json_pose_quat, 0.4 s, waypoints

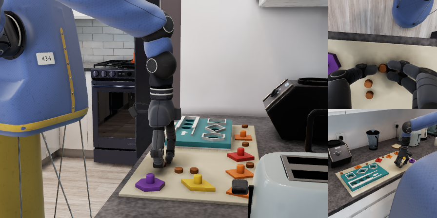R 683 -193 16, 1 0 -100, -31 95 0, 22, tips 0 -23 159, 15 21 160, -15 22 160. Camera 1178 -1111 370, -46 87 -19, 88 47 0
{"arm": {"position": [0.683, -0.193, 0.016], "rotation": [0.003, -0.158, 0.987, 0.001], "gripper": 0.022, "thumb": [0.000, -0.023, 0.159], "index": [0.015, 0.021, 0.160], "middle": [-0.015, 0.022, 0.160]}}

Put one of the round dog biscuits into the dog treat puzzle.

{"arm": {"position": [0.683, -0.194, 0.016], "gripper": 0.010, "thumb": [0.000, -0.016, 0.159], "index": [0.015, 0.016, 0.160], "middle": [-0.015, 0.017, 0.160]}}
